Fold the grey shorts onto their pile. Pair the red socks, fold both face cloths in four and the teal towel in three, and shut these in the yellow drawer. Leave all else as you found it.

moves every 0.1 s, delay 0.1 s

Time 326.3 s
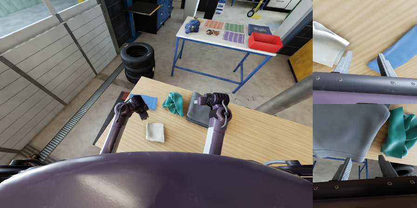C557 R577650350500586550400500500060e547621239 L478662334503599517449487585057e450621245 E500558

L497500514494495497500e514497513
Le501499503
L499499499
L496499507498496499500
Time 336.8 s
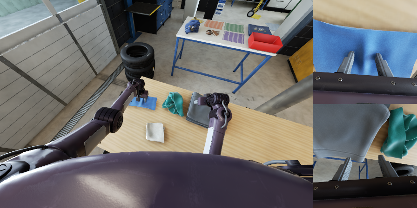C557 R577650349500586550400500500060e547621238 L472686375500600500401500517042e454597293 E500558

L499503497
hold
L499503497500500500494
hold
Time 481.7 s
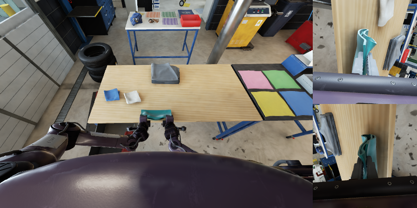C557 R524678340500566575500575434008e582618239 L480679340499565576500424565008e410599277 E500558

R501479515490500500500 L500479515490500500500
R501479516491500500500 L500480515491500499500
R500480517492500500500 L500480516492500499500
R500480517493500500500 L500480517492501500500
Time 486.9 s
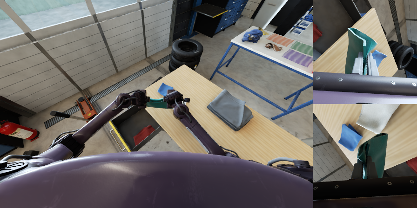C557 R524652357500583555500555417008e573619252 L480652357500583556500444583008e415608267 E500558

B516472579
B516472576
B515473573
B515475570
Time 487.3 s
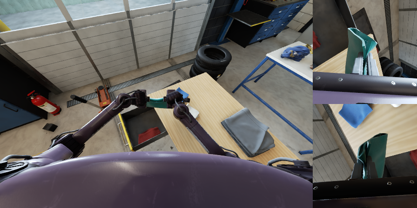C557 R524652357500583555500555417008e572619249 L480652357500583556500444583008e415608269 E500558

B514476566
B513477563
B511479558
B510481552
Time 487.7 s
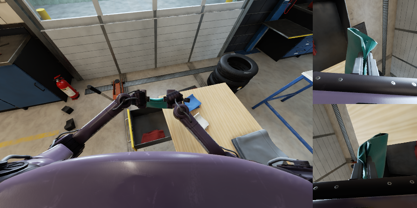C558 R524652357500583555500555417008e573619249 L480652357500583556500444583008e415608268 E500558

B509483547
B508485542
B507487535
B506490529
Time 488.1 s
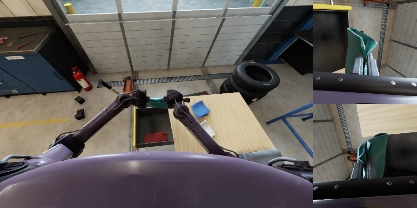C557 R524652357500583555500555417008e573619250 L480652357500583556500444583008e415608268 E500558

B504492523
B503494516
B502496509
hold
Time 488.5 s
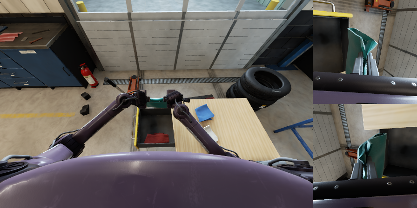C558 R524652357500583555500555417008e573619251 L480652357500583556500444583008e415608267 E500558

hold
hold
hold
R499507501 L499507500
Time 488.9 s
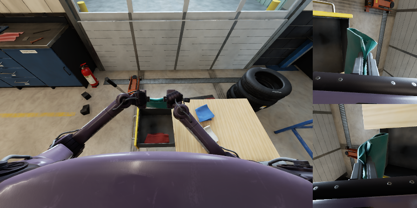C557 R524652357500583555500555417008e573619251 L481652357500583556500444583008e415608267 E500558

R499516503 L498516502
R498525505500499500500 L497525503
R497531506 L496532504499499500500
R497534506499499500500 L497535504
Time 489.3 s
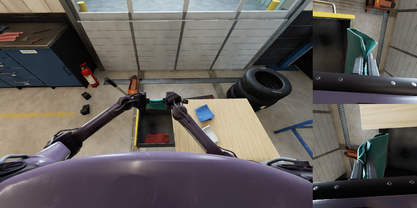C557 R523663359500584555500555416008e571619252 L479663358499584555500445584008e413606270 E500558

R498535506 L499535503
R500535505 L499534503499500499500
R500535504499499500500 L500535503
R500535504498499500500 L500535503499500500500
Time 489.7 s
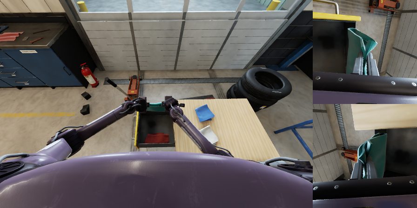C557 R523679362499584554501554416008e567619254 L479679360499584554499446584008e416606272 E500558

R500535504 L501535502498500500500
R501535504499500500500 L500535502
R500534504499500500500 L500535502499500499500
R500534504498500500500 L500534503499500500500
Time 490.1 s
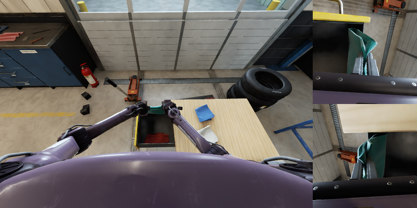C558 R523695365499586552501552414008e561618259 L479695362500586552499448586008e423607275 E500558

R500533503 L501533504499500500500
R501527502499500500500 L501526503499500500500
R501519501 L500518501499499500500
R500508500 L500509499
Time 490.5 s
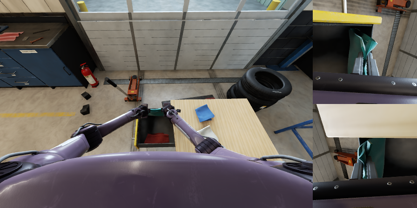C558 R522708366499586550501550414008e556615266 L479708364499586550499450586008e433609277 E500558

R500501499
hold
hold
R500499499
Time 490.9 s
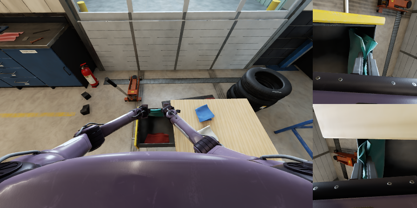C557 R522708366499586550501550414008e555615267 L479708364499586550499450586008e434609278 E500558

L500499500
hold
hold
hold
hold
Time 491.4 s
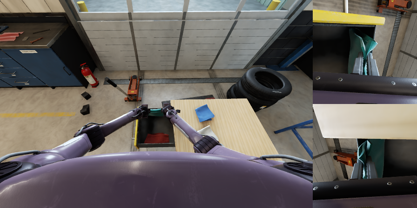C558 R522708366499586550501550414008e555615267 L479708364499586550499450586008e434609277 E500558

hold
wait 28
R500504499499500500500 L500504499499500500500
R501510497498500500500 L500510498498500499500
R501511492496500500500 L500512494496500499500
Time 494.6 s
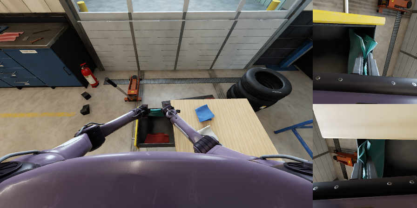C557 R522710366499587549501549413008e554614269 L479710364500587549499451587008e436609278 E500558

R501511486494500500500 L500511488494500500500
R500510481493499500500 L501509482493500500500
R500510476493499499500 L500510478493500500500
R501509476494500499500 L500510478494500500500
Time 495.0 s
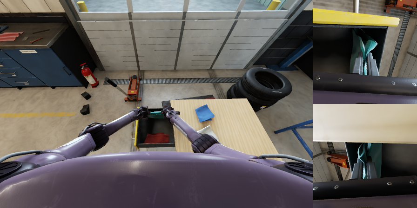C558 R522716360499591541501541409008e553615267 L479715358500591541499459591008e437609277 E500558

R501509478495500500500 L500510479495500500500
R501511479495500500500 L500510481495500500500
R501511480495500500500 L500510482494500500500
R500512480495500500500 L500512481495500500500
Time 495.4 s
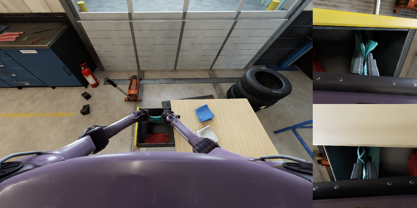C557 R523720351500594534501534406008e554616264 L479720350500594534499466594008e438611276 E500558

R501513480495500500500 L500512481496500500500
R500513481496500500500 L500513482496500500500
R500512483497500500500 L501513484496500500500
R500510486497500500500 L500511486497500500500
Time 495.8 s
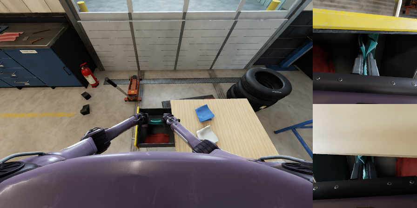C557 R523727342500596528501528404008e553617263 L479727342500596527499473596008e441612274 E500558

R500507490 L500507489498500500500
R500504494499500500500 L500503494
hold
L500499499
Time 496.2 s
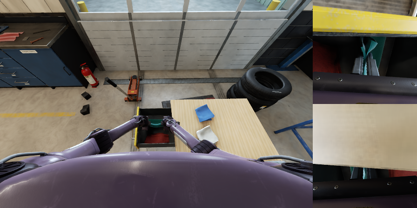C557 R522730339500597526501526403008e552617263 L479730339500597526499474597008e442612273 E500558

hold
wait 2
R501498499
hold
R501499499
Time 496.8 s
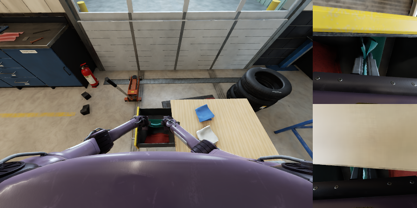C557 R523730339500597526501526403008e552617263 L479730339500597526499474597008e442612274 E500558

hold
hold
hold
R500494503501500500500 L500494502501500500500
R500489507502500500500e500501498 L499489507502500500500
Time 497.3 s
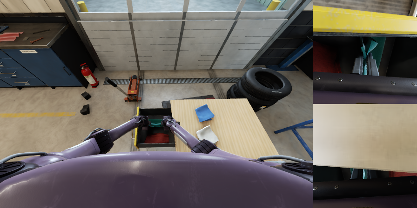C557 R523728341500596527501527404008e552617263 L479728340500596527499473596008e442612273 E500558

R500484512503500500500e500501498 L498484512503500500500
R500481516504500500500 L499481516504500500500
R500481520505500500500 L500481518505500500500
R500482521505500500500 L500481519505500500500
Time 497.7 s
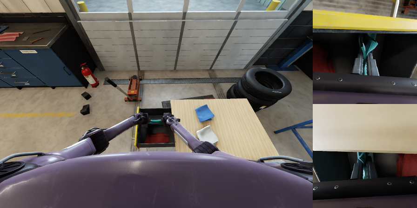C557 R523722347500595532501532405008e554617262 L479722347500595532499468595008e437611274 E500558

R500482522506500500500 L499482521506500500500
R500483522507500500500 L500483522507500500500
R500483523507500500500 L501484522507500500500
R501484524507500500500 L500484522508500500500
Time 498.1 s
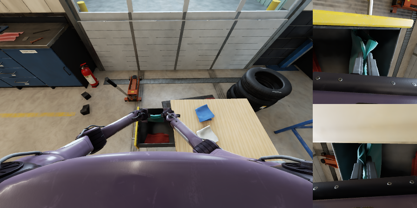C558 R522714358500591541501541409008e554616264 L479714356500591541499459591008e435610276 E500558

R501487523508500500500 L500486523508500500500
R500491520507500500500 L499491521507500500500
R499505510502500500500 L500505510502500500500
R500518498497500500500 L501518498497500500500
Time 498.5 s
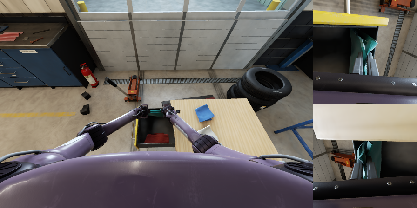C558 R523712366500588548501548412008e552613270 L479712365500588548499452588008e438608279 E500558

R500521486494500500500 L501521487494500500500
R501518479493500500500 L500519478493500500500
R501516475492500500500 L500516475492500500500
R500515474492500500500 L500515475492500500500
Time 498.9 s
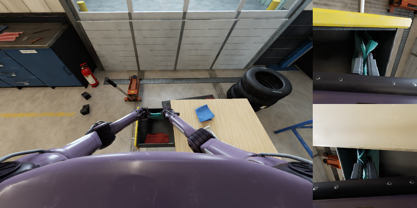C558 R523722359500592538501538408008e548611274 L479722357500592538499462592008e446608279 E500558

R500514474492500500500 L501515476492500500500
R501514476492500500500 L499515478492500500500
R501512480494500500500 L500510483494500500500
R500507486496500500500 L500507487496500500500
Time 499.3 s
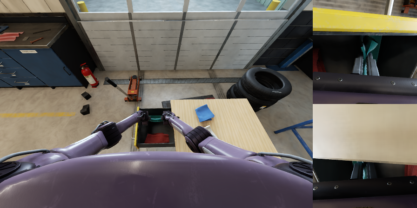C558 R522729348500596527501527404008e545609276 L479729348500596527499473596008e453607280 E500558

R501502491 L500502492498500500500
R500498496499500500500 L500498495
hold
hold
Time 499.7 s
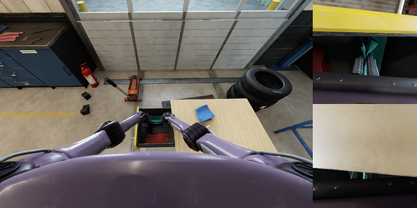C558 R522730348500597526501526403008e543607279 L479730347500596526499474596008e455607281 E500558

hold
hold
R502497498500500500505 L500497498499500500505
R502497495 L500497496
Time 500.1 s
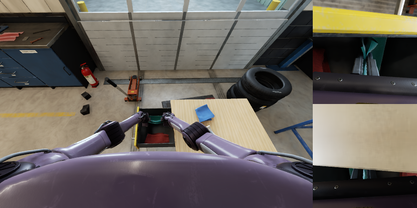C558 R522730348500597526501526403008e543607278 L479730347500597526499474597008e456606281 E500558

R502496491500500500518 L500496492500499501519
R502496488 L498497487
R501497487500500500519 L499497486500500500515
R500499486 L500498487
